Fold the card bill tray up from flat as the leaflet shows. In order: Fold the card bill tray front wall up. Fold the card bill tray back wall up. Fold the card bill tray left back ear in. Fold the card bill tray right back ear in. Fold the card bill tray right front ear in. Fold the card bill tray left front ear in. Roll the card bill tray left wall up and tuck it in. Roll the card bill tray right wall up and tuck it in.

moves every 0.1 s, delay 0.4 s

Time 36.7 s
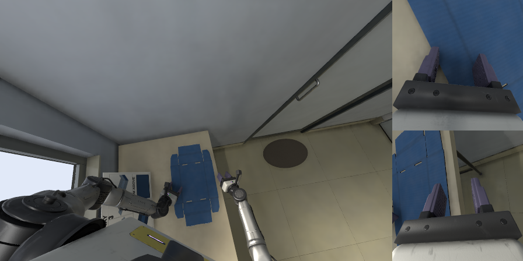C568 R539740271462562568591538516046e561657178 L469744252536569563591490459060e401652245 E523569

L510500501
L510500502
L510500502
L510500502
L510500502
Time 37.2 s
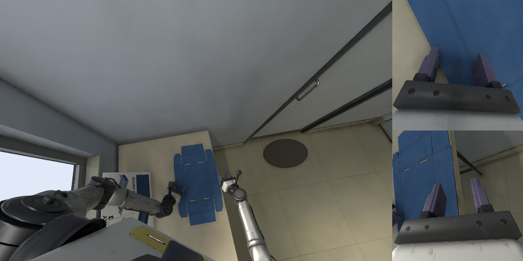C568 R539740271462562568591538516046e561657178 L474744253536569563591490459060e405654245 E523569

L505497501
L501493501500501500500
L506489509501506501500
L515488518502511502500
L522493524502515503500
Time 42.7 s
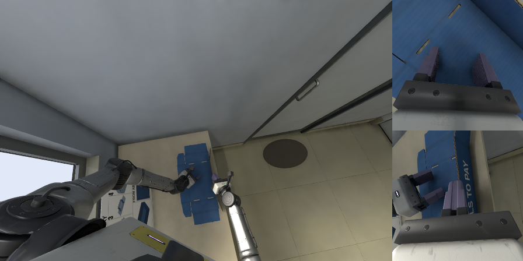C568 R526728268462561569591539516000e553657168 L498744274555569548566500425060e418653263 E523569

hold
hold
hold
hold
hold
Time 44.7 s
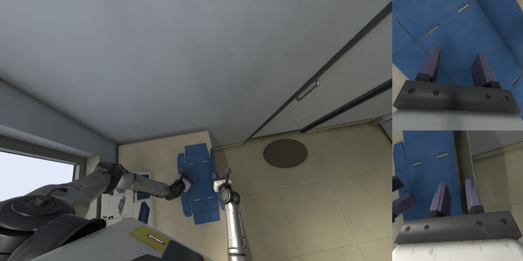C568 R529733270475572565597520516023e539658169 L491738268551567554579486441052e409652258 E523569

L479499483495485491500e489499485
L478501483495484491500
L479502483495484491500
L479503482494484491500
R501502499500500500500 L480503483494484491500
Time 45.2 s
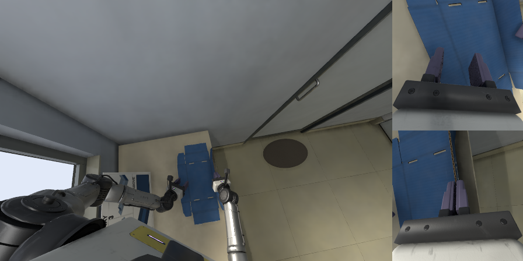C568 R528735270475571565597520516002e540658171 L479736258546564562589466469046e400652247 E523569

R502500500499500502500 L480503483495485491500
R501499500499500504500 L483502485496487492500
R496498499499500506500 L490501490497492495500
R489499498499500507500
R483500498499500506500 L499501501
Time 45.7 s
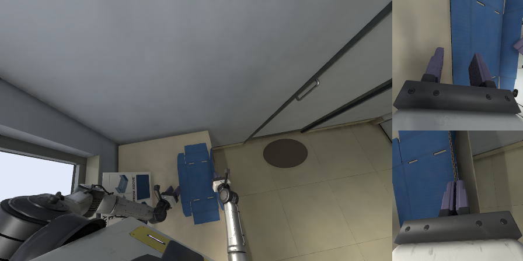C568 R528735270474571565597520516002e540658171 L468737248537563568586449500046e395651237 E523569

R481500497499500504500
R484500497
R489500498500500501500
hold
hold
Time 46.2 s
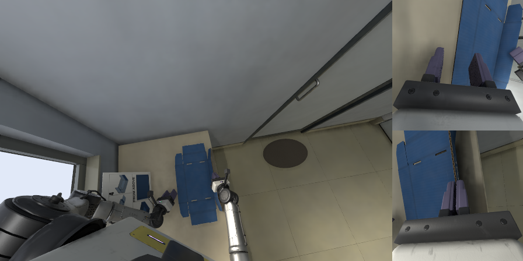C568 R525735269467570564594530515002e541658171 L463738244534563569581443513046e394650233 E523569

hold
hold
hold
R500500501
hold
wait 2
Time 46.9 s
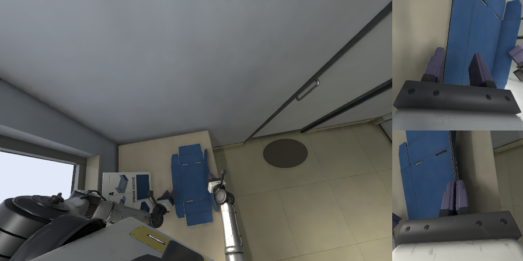C568 R520735268466569564593532515002e538658170 L463738244534564569581443513046e394650233 E523569

R502501500499500504500
R504501501499500509500
R506501501499500510500e525501506
R505501501498500510500 L501500500
hold
hold
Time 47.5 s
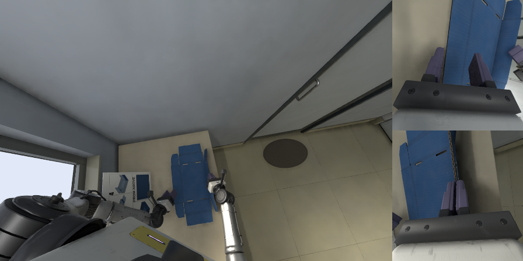C568 R520735268464569563593535515002e540658171 L463738244534564569581443513046e394650233 E523569

hold
hold
hold
Re509499501
Re515499503
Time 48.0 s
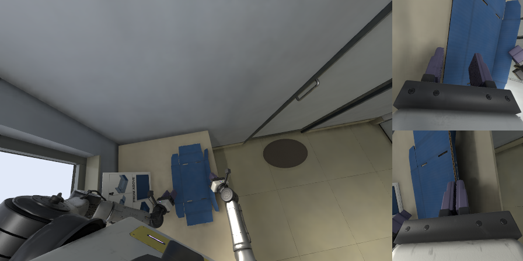C568 R522735269456565562587546514002e547658173 L463738244534564569581443513046e394650233 E523569

Re516499503
R499500500501499497500
R497499499502499490500
R494499499502500485500
R493499499503501483500
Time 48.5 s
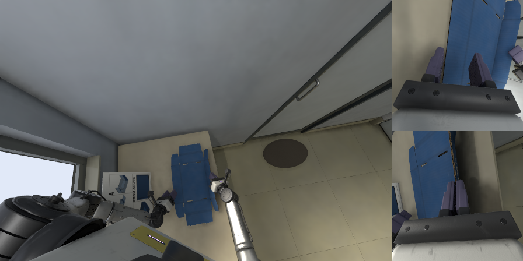C568 R521735268456565562588546514002e550658174 L463738244534564569581443513046e394650233 E523569

R494500499503501482500
R494500499502500482500
R493500499502500483500
R493500499502501484500
R494500499502501486500
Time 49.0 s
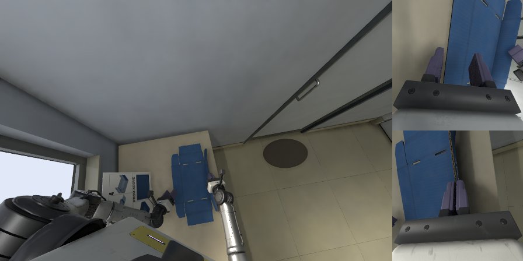C568 R519735268471571565596525516002e542658170 L463738244534564569581443513046e394650233 E523569

R494501499502500487518e472493502
R496501499501500491500e484496502
Re493498501
hold
hold
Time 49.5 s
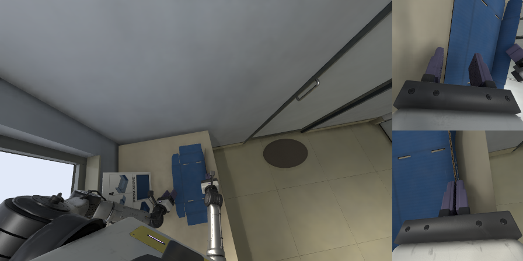C568 R516735268491573568599498516002e519655169 L463738244534564569581443513046e394650233 E523569

hold
R499500500500500500540
R501491499500500503540
R502476496499500508539e507498483
R497476484498500509500e501494475
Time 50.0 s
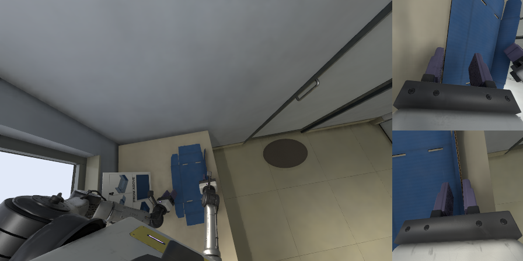C568 R515735267496573568598490516020e515654169 L463738244534564569581443513046e394650233 E523569

R486489468
R478503458
R477511457
R480517461
R483523465
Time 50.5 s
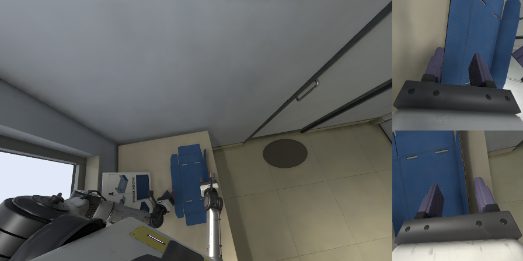C568 R514728262490573567599499516060e516653163 L463738244534563569581443513046e394650233 E523569

R485523471
R489518478
R493511486
hold
hold
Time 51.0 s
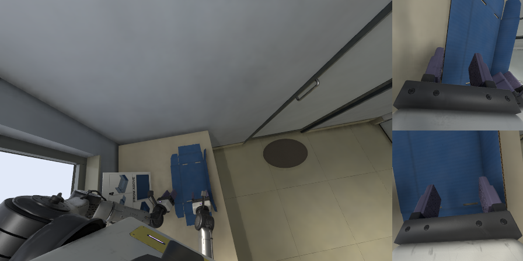C568 R504736241489573567599499516068e512647150 L463738244534564569581443513046e394650233 E523569

hold
hold
R496508501
R493515501
R495515502
R499511500
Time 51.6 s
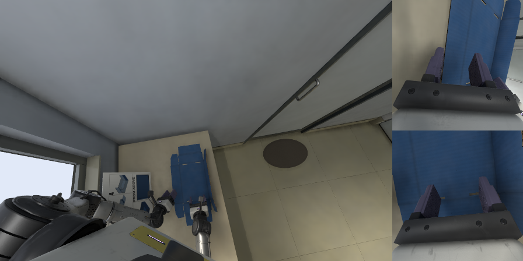C568 R501740236489573567599499516068e513646149 L463738244534564569581443513046e394650233 E523569

R501506500
R501505500500500500460
R501505500500500500460
R501504500500500500460
hold
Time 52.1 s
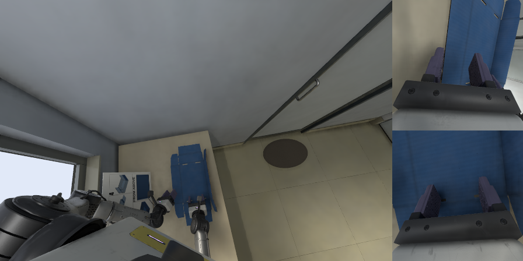C568 R499745237489573567599500516068e514649153 L463738244534564569581443513046e394650233 E523569

R500504501500500500460
R500504501500500500460
R500504501499500500490
R500504501499500500490
R500504501500500500490
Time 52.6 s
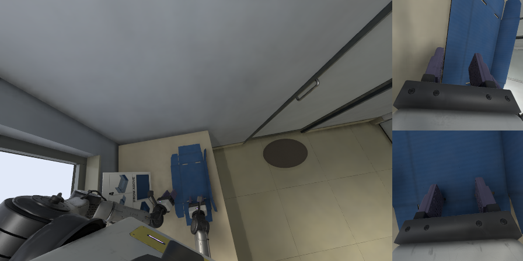C568 R499745236489573568599500516053e514649153 L463738244534564569581443513046e394650233 E523569

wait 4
R500501501
R500498501
R500493501
R500488500
R500486500
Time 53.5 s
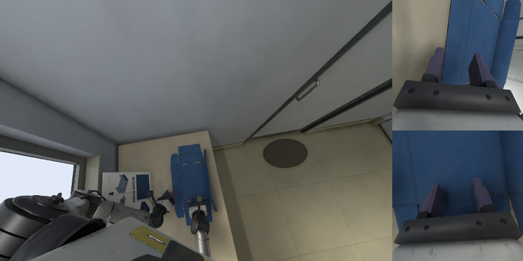C568 R499745236489573567599500516051e514649153 L463738244534564569581443513046e394650233 E523569

R500487500
R500492501
R500497500
hold
hold
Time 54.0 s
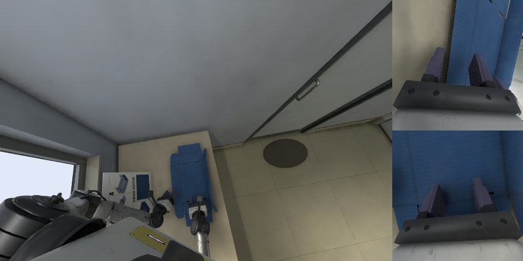C568 R499740236489573567599500516051e512647150 L463738244534564569581443513046e394650233 E523569

R500503500500500501500 L503503502500500497500
R500506500500500503500 L506506505501500495500
R501507501500500504500 L509506505501501495500
R501507500499500505500 L510504502
R500506500499500505500 L509503500500500498500
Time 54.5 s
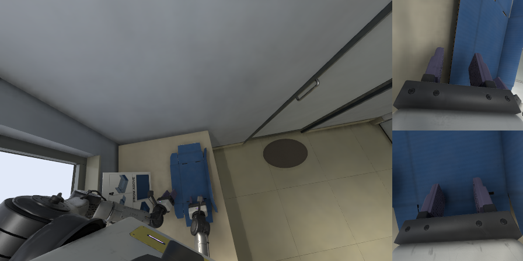C568 R499739236489573567599500516051e511646149 L463738244534563569581442513046e394650233 E523569

R501505499500500503500 L506503501
R500503500500500502500 L504501501
R500502501500500501514 L502500501
R500501500500500501513 L501500500
hold
